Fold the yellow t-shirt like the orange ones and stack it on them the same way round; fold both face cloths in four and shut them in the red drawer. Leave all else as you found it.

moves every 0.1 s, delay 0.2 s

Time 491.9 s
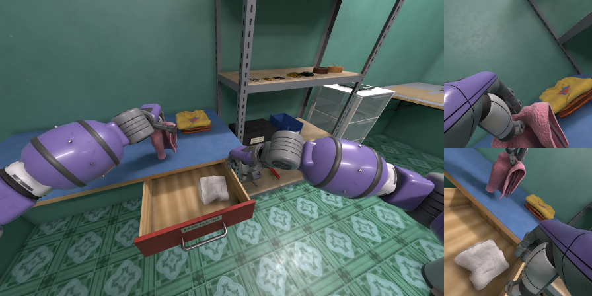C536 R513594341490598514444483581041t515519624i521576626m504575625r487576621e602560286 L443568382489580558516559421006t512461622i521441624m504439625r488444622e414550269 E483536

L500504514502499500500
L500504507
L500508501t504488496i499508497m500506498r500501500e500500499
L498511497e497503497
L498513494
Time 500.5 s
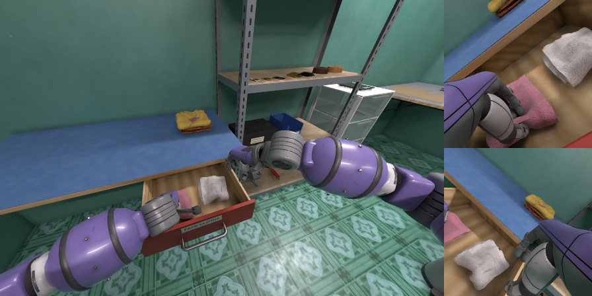C536 R513594341490598514444482581041t515519624i521576626m504575625r487576621e602560286 L460629325498600505533505406021t515471625i521435626m504435625r487435621e410578251 E483536

Lt500505500i500494500m500492500r500496500
L500499500i500498500m500495500
L500499499t500505500i500497500m500497500r500496500
Li500499500
hold
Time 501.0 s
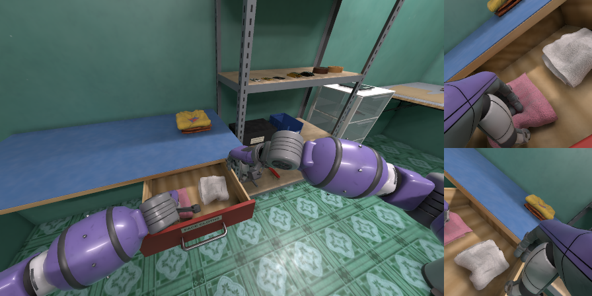C536 R513594341490598514444482581041t515519624i521576626m504575625r487576621e602560286 L460628324499600504533504406034t515477624i521428625m504427625r487429621e410578251 E483536

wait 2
L500496500
L500490501t500501500i500499500r500499500
L500484501
L500479501r500499500
L499475500501501501500
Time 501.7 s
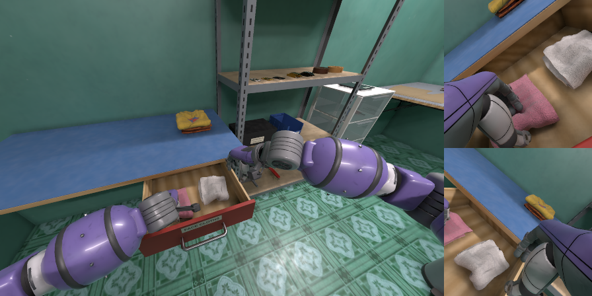C536 R513594341490598514444482581041t515519624i521576626m504575625r487576621e602560286 L460625325499600504533504406037t515479624i521427625m504427625r487427622e409577252 E483536

L498473500502502501500e493487503
L495471498502504501500e489484500
L492472496501506500500e485484496
L489473493501507500500
L487474492502508500500
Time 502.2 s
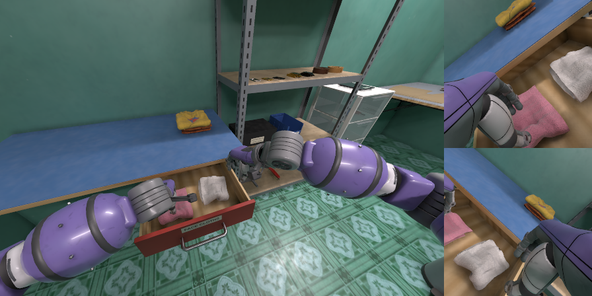C536 R513594341490598514444482581041t515519624i521576626m504575625r487576621e602560286 L459612324498600506529507404037t515479624i521427625m504427625r487426622e404570252 E483536

L485474491502509501500
L485476491502510501500
L484478490502511500500
L483479488502511500500
L484481488502510500500
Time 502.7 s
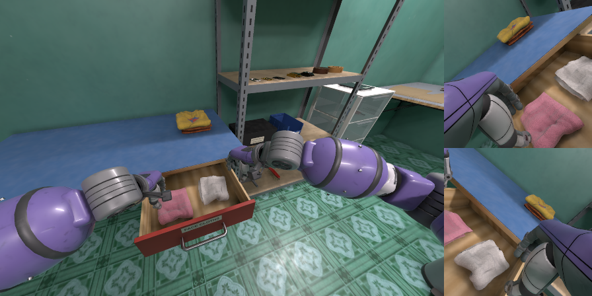C536 R513594341490598514444482581041t515519624i521576626m504575625r487576621e602560286 L450597319499599511511511401037t515479624i521427625m504427625r487426622e394562243 E483536

L486485489502509500500
L488489491501507500500
L492493493501505500500
L496496496
L499499499
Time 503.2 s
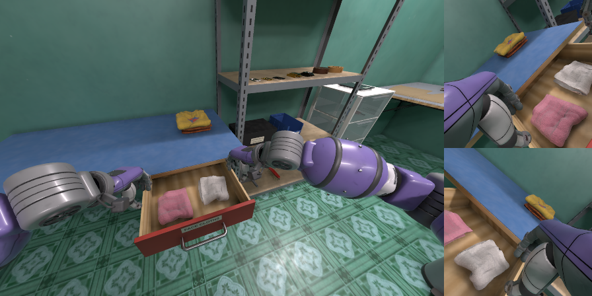C536 R513594341490598514444482581041t515519624i521576626m504575625r487576621e602560286 L444589314500599514496514401037t515479624i521427625m504427625r487426622e387556232 E483536

hold
hold
R498500500500498499500i500499500
R497500500500495499500r500499500
R496500501500492498500
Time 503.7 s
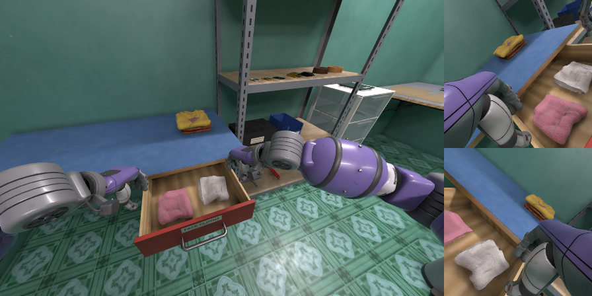C536 R513594341490598514444483581041t515519624i521576626m504575625r487576621e602560287 L443589314500599514495514401037t515479624i521427625m504427625r487426622e386556232 E483536

R495501501500489498500t500501500i500498500m500499500r500498500
R492502501500486497500t501504500i500497500r500499500
R492503501500485497500t500502500i500498500m500498500r500499500
R491503501500484497500t500503500i500498500r500499500
R491503502500484497500t500507499i500495499m500497499r500498500
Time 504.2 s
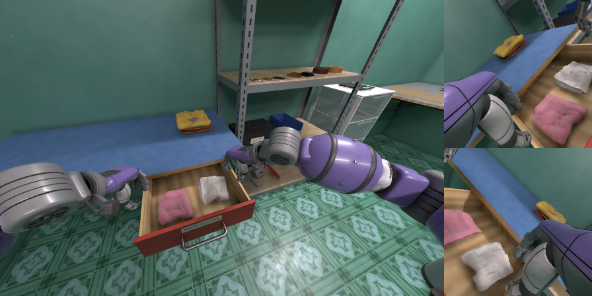C536 R510595341492599512427486567037t515521624i521572625m504574625r487574621e600560289 L443589314500599514495514401037t515479624i521427625m504427625r487426622e386556232 E483536

R492504502500484497500t500501500i500499500m500499500
R492505502500484497500t500504500i500497500m500498500r500498500
R492506502500484497500t500498500i500502500m500499500
R492506502500484496500t500499500i500501500
R492506502500484496500i500501500
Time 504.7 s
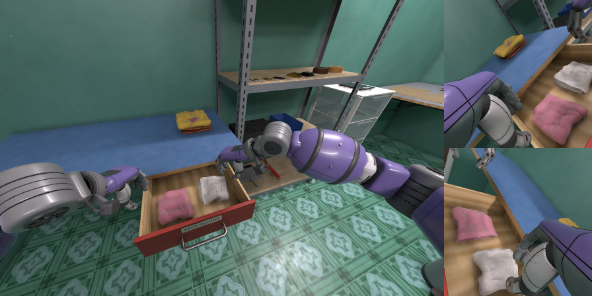C536 R506597342494599510410491542029t515525624i521569625m504571625r487571621e595560292 L443589314500599514495514401037t515479624i521427625m504427625r487426622e386556232 E483536

R492507502500484497500i500499500m500499500r500499500
R492508503500484498500t500503500i500498500e487499509
R492509504500483498500t500501500m500499500r500498500e485500509
R492510504499483498500t500502500
R491512504499484499500t501507499i500496499m500498500
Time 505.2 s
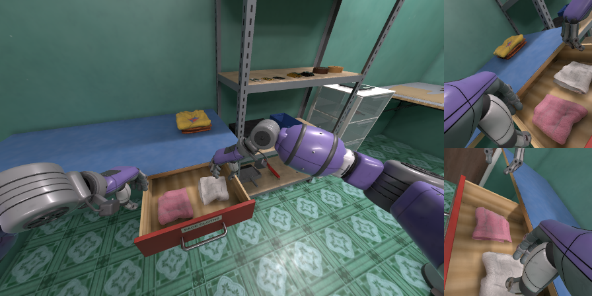C536 R502601343497600509401495516029t515525624i521569625m504570625r487570621e588560297 L443589314500599514495514401037t515479624i521427625m504427625r487426622e386556232 E483536

R491514504499484499500t500501500i500499500m499500500
R492515504499484498500t500505499i500497499m500498499r500499500
R493516504500484498500t499498500i500501500m500500501
R494518503500484498500t500503500i500499500m500499500
R496519502499488498500t500497501i500502501m500501501
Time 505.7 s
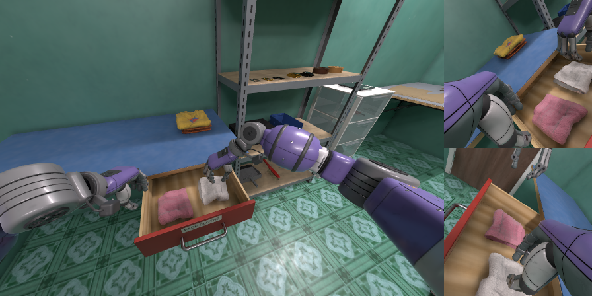C536 R497608345497600506401498486022t515530623i521566624m504568624r487569621e577564302 L443589314500599514495514401037t515479624i521427625m504427625r487426622e386556232 E483536

R498520502500492499500t500503500i500499500m500499500
R499522501t500497500i500501500
R499521501t500497501
R499517501
R500513501
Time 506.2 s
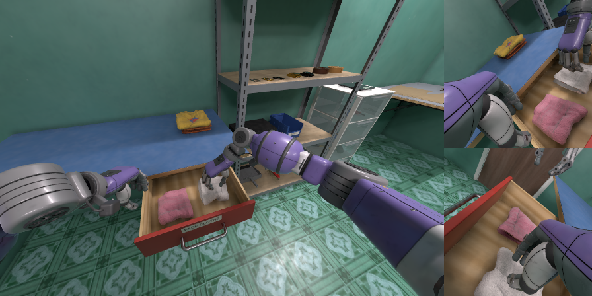C536 R496620346498600505405499470024t515528624i521567625m504568625r487568621e570568302 L443589314500599514495514401037t515479624i521427625m504427625r487426622e386556232 E483536

R500508500
R500506500
R500505500
R500506500
R500507500
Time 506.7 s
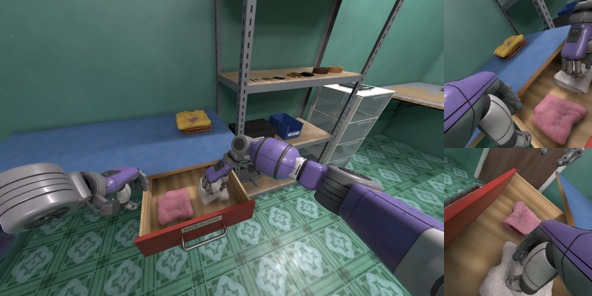C536 R496625347498600505404500470026t515526625i521568625m504568625r487568621e569570302 L443589314500599514495514401037t515479624i521427625m504427625r487426622e386556232 E483536

R500507500
R500507500
R500507500
R500507500
R500505500
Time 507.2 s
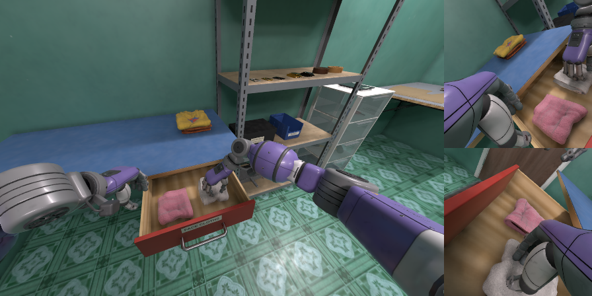C536 R496628347498600505404500470026t515526625i521567625m504567625r487568621e568571301 L443589314500599514495514401037t515479624i521427625m504427625r487426622e386556232 E483536

Ri500500501
Rt500500499
hold
R501502500
Rt500497500i500504500m500503500r500502500
R500502500
Rt500496500i501506500m500504500r500503500
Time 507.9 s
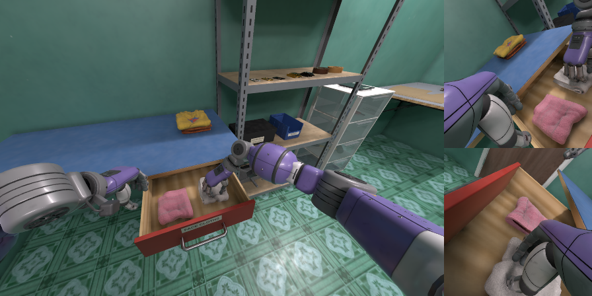C536 R496629347498600505404499470025t515527624i521566625m504567625r487568621e567571301 L443589314500599514495514401037t515479624i521427625m504427625r487426622e386556232 E483536

Rt500495501i501506501m500504501
R500502500t500494501i501507501m500505501r500503500
R499502499t500494500i500506500m500506500r500503500
hold
Rt501496500
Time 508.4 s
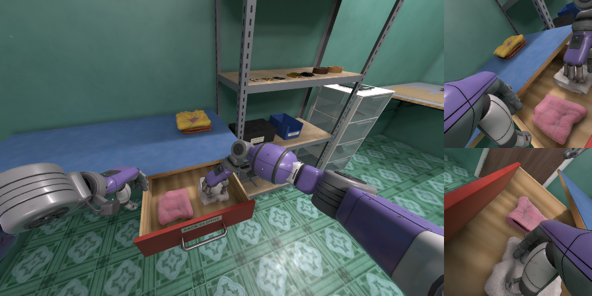C536 R495629347498600505404499470037t515521624i522573626m504573625r487572621e567572301 L443589314500599514495514401037t515479624i521427625m504427625r487426622e386556232 E483536

Rt501495500i500505500m500504500r500503500
Rm500504501
Rt501495500i500506500m499505501r500504500
R499502500
Rt500495500i500506500m500506500r500504500
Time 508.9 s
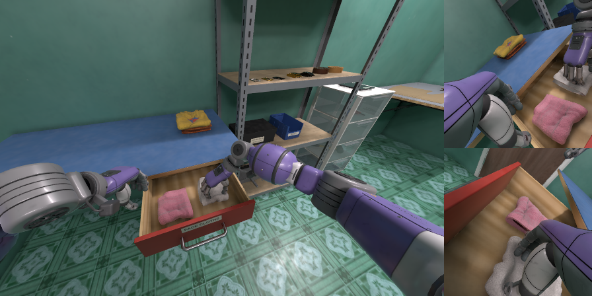C536 R495629346498600505404500470047t515515624i521578625m504578625r487576621e567572301 L443589314500599514495514401037t515479624i521427625m504427625r487426622e386556232 E483536

hold
R499501499
Rt500500501i500502500r500499501
Rt500509500i500496500m500498500r500496501
Rt501516499i500492500m500495500
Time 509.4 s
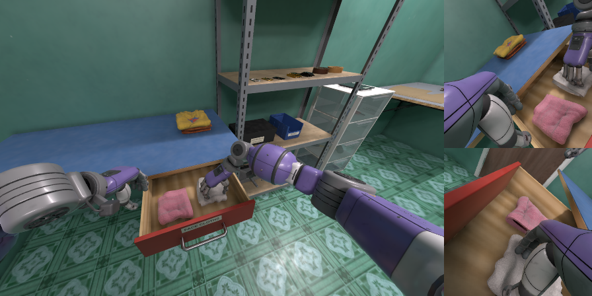C536 R495630346498600505404499470055t515511624i521582625m504582625r487580621e567572301 L443589314500599514495514401037t515479624i521427625m504427625r487426622e386556232 E483536

Rt501518497i500489499m500494499
Rt501512498m500495499r500497500
R500500500t500504500i500494500m500496500r500495500
R500496500t500499501m500496501r500495500e501495503
R500490500t499498501i500499501r500495500
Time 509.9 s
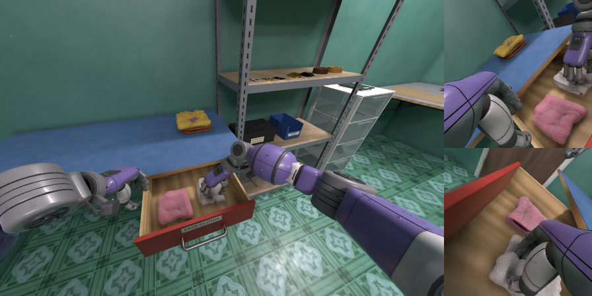C536 R495629346498600505404499470030t516528623i521572625m504575625r487573622e567572301 L443589314500599514495514401037t515479624i521427625m504427625r487426622e386556232 E483536

R501484501i500499500m500497500r500496500
R500479500i500499500r500496500
R500476500t500499500m500498500
R500476499500503500500m500499500r500499500
R501476497501509501500t500495500i500503500m500502500r500504500
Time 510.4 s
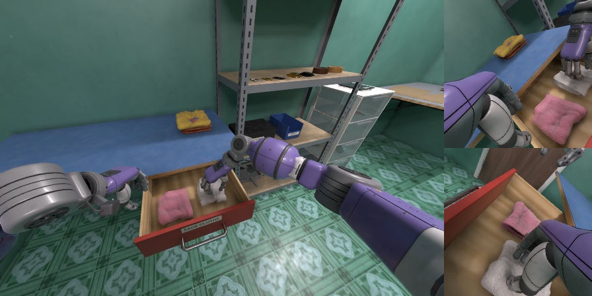C536 R495621346498600505404500471029t515527624i521570625m504572625r487567622e569568302 L443589314501599514495514401037t515479624i521427625m504427625r487426622e386556232 E483536

R503476494503513503500t500493500i500505500m500504500r500508500
R504478490504514503500t500491500i500507500m500506500r500510500
R504479488503515503500t500495500i500503500m500503500r500506499
R504482487503515503500i500501500e526491491
R505484487503515504500t500500501i500499500m500499500r500499500
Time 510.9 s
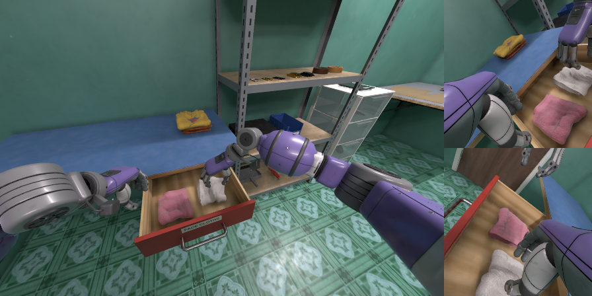C536 R496608342496599512400497495044t515518624i521577625m504577625r487577622e581565299 L443589314501599514495514401037t515479624i521427625m504427625r487426622e386556232 E483536

R504486487503515504500
R504488487502515505500t500501500m500500501r500498500
R504488486502515505500t500507499i500497500m500498500
R505490485502515504500t500501500i500501500m500499500r500498500
R504491485503515504500t500505500i500498500m500498500
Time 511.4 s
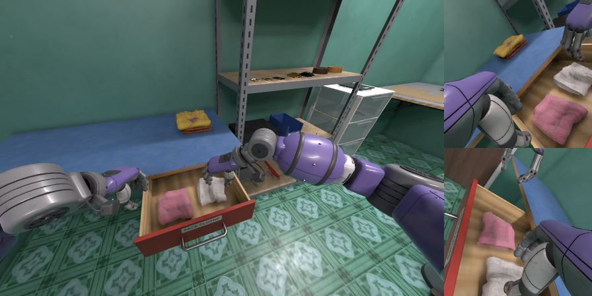C536 R498601336493598518402489519041t515519624i521575625m504576626r487575621e593562293 L443589314501599514495514401037t515479624i521427625m504427625r487426622e386556232 E483536

R504493485503514504500t500500501m500498500
R504495486502512504500t500503500r500499500
R503496488502510504500t500508498i500495499m500497499r500499500
R502498491501508502500t500499500i500498500m500499500
R501499495501505501500
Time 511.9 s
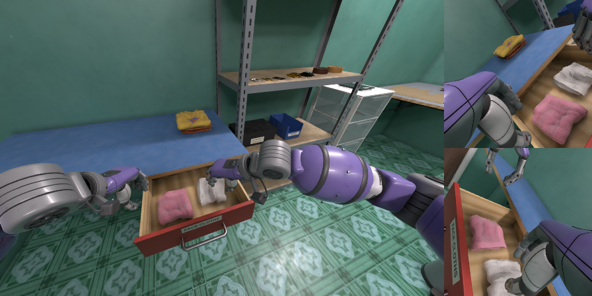C536 R501597328491596525412480543030t515526624i521571625m504572625r487573622e599563288 L443589314501599514495514401037t515479624i521427625m504427625r487426622e386556232 E483536

Ri500501501
hold
R500500500
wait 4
R500499500
hold
hold
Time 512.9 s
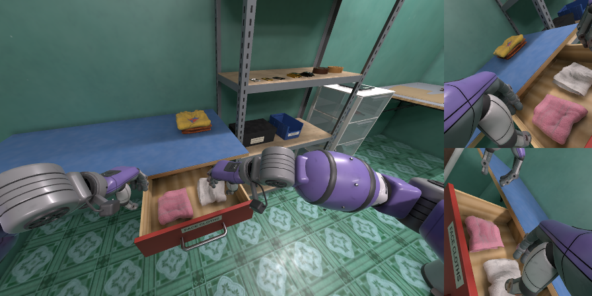C536 R501597327491596526413480545035t515522625i521572626m504572625r487573622e599564287 L443589314500599514495514401037t515479624i521427625m504427625r487426622e386556232 E483536

hold
R498501498501502501500
R495501497502504503500t500501500m500499500r500499500
R492502495503506505500
R490503494505508506500
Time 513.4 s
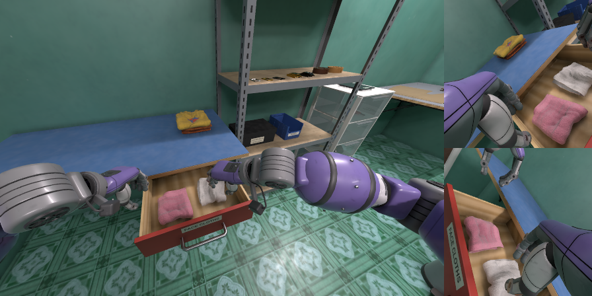C536 R499597327489595529416476548034t515522625i521572626m504572625r487572622e599565287 L443589314500599514495514401037t515479624i521427625m504427625r487426622e386556232 E483536

R489504492506510507500
R487505490507511508500i500499500e489525493
R487505488508511508500
R488505486508512508500t500501500m500499500r500499500
R489506486507512508500
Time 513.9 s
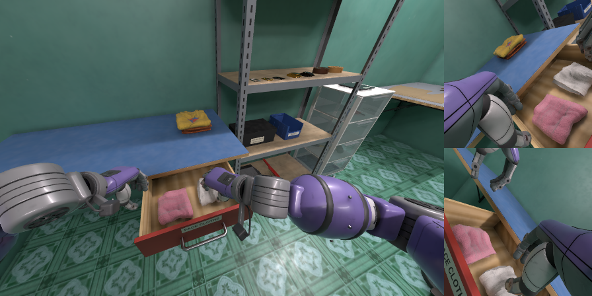C536 R494599323484590541428461558033t515522625i521571626m504571625r487572622e594577283 L443589314501599514495514401037t515479624i521427625m504427625r487426622e386556232 E483536

R489506486507512509500
R490506485508511509500
R492507482508511509500
R493507477507511510500
R495508472506510511500i500499500e488524467
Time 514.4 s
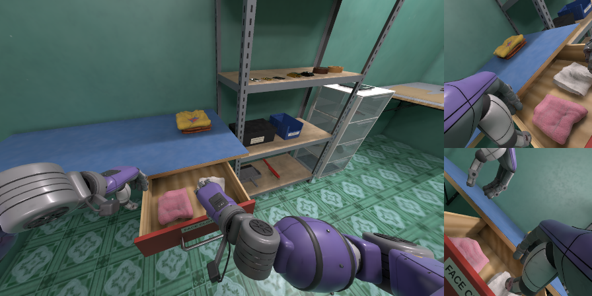C536 R488602314480580557452441565032t515523625i521571626m504570625r487571622e584594272 L443589314500599514495514401037t515479624i521427625m504427625r487426622e386556232 E483536

R498509470507510511500e491520466
R500510469506510510500
R502513471503507507500
R505517474500504504500
R506522477498503502500
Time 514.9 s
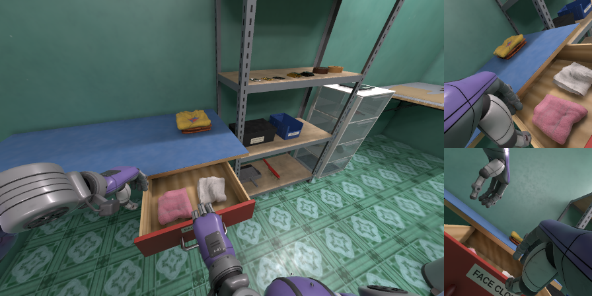C536 R487606300477571566472430566032t515523625i521570626m504570625r487571622e580604254 L443589314501599514495514401037t515479624i521427625m504427625r487426622e386556232 E483536

R506525481497502500500e505501486
R503525490496501499500
R500522499495501499500
R499518503495500499500
R499513504497500499500
